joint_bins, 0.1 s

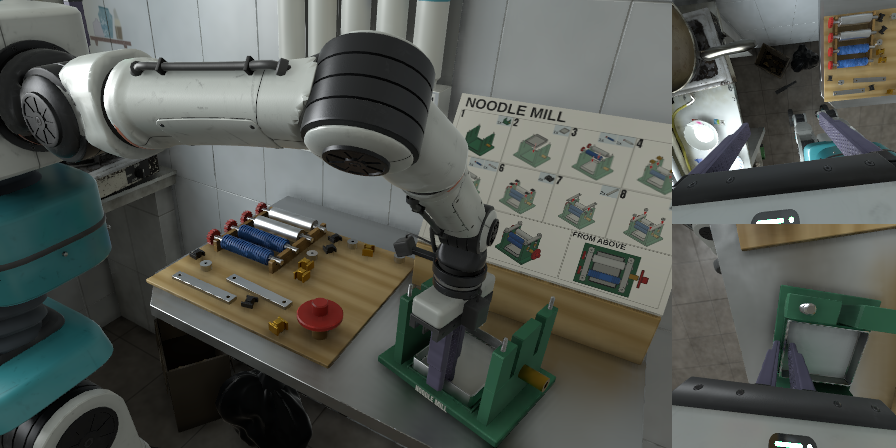R joints 1 100 -42 93 -79 50 -77, 292 -587 39, 0 0 -100, 95 -31 0, 18. L joints 132 55 -95 116 -55 105 -115, 331 230 406, 0 0 -100, 0 -100 0, 128. Torso joints 402. Base. Camera -250 -695 578, 77 42 -47, 49 -87 2

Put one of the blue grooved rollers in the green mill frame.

135 128 123 128 127 130 128 36 128 128 128 127 129 129 128 255 127 128 128 128
